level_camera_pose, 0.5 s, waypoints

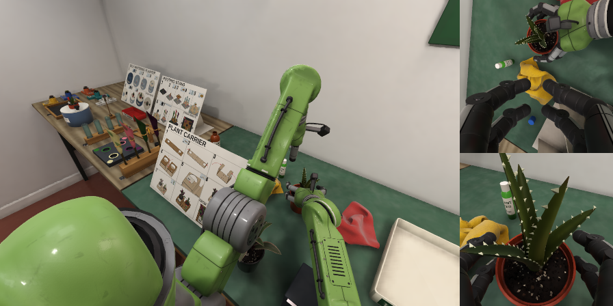R 276 581 561, 17 51 85, 98 0 -19, 93, tips 19 -57 148, 18 53 148, -18 53 148, -18 -53 148. L 179 383 530, 12 94 31, -35 34 -87, 13, tips 18 15 147, 18 -15 146, -18 -14 147, -18 15 147. Base. Head 42 36. Camera 1531, 0 59 81, 100 0 0
R569645390517551585598500481093t500500500i500500500m500500500r500500500 L545596382512594531465534413013t500500500i500500500m500500500r500500500 B500500500 E500500

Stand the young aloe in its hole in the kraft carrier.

R569645390516551584598500481105t500500499i500508498m500507498r500492498 L545596382513594531465533412016t500502500i500498500m500497500r500502500
